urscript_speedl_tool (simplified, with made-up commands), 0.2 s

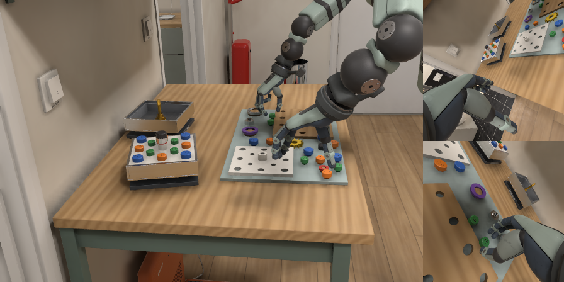R 164 522 1403, 15 99 -1, -98 15 -11, 29, tips 13 19 104, 20 60 105, 5 60 105, -9 34 56. L 153 381 770, -1 100 0, 81 0 -59, 81, tips 13 10 103, 18 -89 104, 3 -89 105, -11 -90 102. Base. Camera 563, -2 40 91, 100 5 0

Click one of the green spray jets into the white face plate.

right: speedl(in_tool([0.000, 0.000, 0.033, 0.02, 0.00, -0.01]), a=5)
right: rq_move(176)
right: set_thumb([0.003, 0.016, 0.000])
right: set_index([0.000, -0.018, 0.000])
right: set_middle([0.000, -0.014, 0.001])
right: set_ring([0.000, 0.000, 0.000])
left: speedl(in_tool([0.000, 0.000, 0.000, 0.00, 0.00, 0.00]), a=5)
left: rq_move(0)
left: set_thumb([0.000, 0.000, 0.000])
left: set_index([0.000, 0.000, 0.000])
left: set_middle([0.000, 0.000, 0.000])
left: set_ring([0.000, 0.000, 0.000])
set_base([0.000, 0.000, 0.00])
